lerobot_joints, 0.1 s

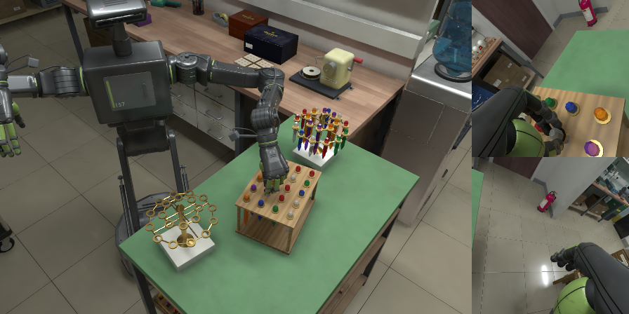R joints 129 68 -82 113 -85 98 -134, 398 -297 414, -1 0 -100, 100 0 -1, 96, tips 15 -12 123, 21 106 124, 4 106 125, -13 107 122, -28 104 102. L joints 79 68 -71 96 66 -68 35, 549 383 189, 0 0 -100, -100 -9 0, 10, tips 15 -32 125, 24 -57 126, 6 -57 125, -10 -41 61, -21 -40 56. Torso joints 460. Base. Camera 1297 84 1067, -71 18 -68, 25 97 0
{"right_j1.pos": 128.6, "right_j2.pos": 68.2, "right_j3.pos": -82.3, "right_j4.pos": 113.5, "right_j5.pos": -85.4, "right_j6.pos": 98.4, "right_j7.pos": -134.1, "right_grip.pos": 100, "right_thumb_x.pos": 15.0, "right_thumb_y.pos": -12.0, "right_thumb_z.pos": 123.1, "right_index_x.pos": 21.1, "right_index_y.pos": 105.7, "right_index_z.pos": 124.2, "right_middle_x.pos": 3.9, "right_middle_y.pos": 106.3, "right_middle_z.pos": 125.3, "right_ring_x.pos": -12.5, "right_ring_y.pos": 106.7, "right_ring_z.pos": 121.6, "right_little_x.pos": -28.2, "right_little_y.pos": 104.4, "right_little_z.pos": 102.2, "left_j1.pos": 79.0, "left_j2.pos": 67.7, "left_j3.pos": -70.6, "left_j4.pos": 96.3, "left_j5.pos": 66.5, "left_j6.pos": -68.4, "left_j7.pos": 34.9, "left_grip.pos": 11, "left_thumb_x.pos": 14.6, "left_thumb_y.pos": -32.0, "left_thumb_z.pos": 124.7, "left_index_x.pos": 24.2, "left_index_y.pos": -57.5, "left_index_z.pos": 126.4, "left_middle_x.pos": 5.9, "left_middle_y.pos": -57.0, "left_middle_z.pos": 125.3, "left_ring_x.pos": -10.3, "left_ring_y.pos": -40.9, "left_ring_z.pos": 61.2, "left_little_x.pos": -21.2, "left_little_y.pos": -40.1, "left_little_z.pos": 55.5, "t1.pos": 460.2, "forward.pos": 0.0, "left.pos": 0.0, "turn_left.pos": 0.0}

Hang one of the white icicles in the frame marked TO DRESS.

{"right_j1.pos": 128.6, "right_j2.pos": 68.3, "right_j3.pos": -82.3, "right_j4.pos": 113.5, "right_j5.pos": -85.4, "right_j6.pos": 98.4, "right_j7.pos": -134.1, "right_grip.pos": 100, "right_thumb_x.pos": 14.9, "right_thumb_y.pos": -12.0, "right_thumb_z.pos": 123.1, "right_index_x.pos": 21.1, "right_index_y.pos": 105.6, "right_index_z.pos": 124.3, "right_middle_x.pos": 3.9, "right_middle_y.pos": 106.3, "right_middle_z.pos": 125.3, "right_ring_x.pos": -12.6, "right_ring_y.pos": 106.7, "right_ring_z.pos": 121.6, "right_little_x.pos": -28.2, "right_little_y.pos": 104.3, "right_little_z.pos": 102.2, "left_j1.pos": 83.5, "left_j2.pos": 66.4, "left_j3.pos": -67.9, "left_j4.pos": 95.1, "left_j5.pos": 69.0, "left_j6.pos": -74.8, "left_j7.pos": 32.8, "left_grip.pos": 0, "left_thumb_x.pos": 15.6, "left_thumb_y.pos": -38.7, "left_thumb_z.pos": 122.7, "left_index_x.pos": 23.2, "left_index_y.pos": -53.1, "left_index_z.pos": 125.1, "left_middle_x.pos": 5.9, "left_middle_y.pos": -55.1, "left_middle_z.pos": 124.5, "left_ring_x.pos": -10.5, "left_ring_y.pos": -41.1, "left_ring_z.pos": 61.1, "left_little_x.pos": -21.0, "left_little_y.pos": -40.1, "left_little_z.pos": 55.0, "t1.pos": 460.2, "forward.pos": 0.1, "left.pos": 0.0, "turn_left.pos": 0.0}
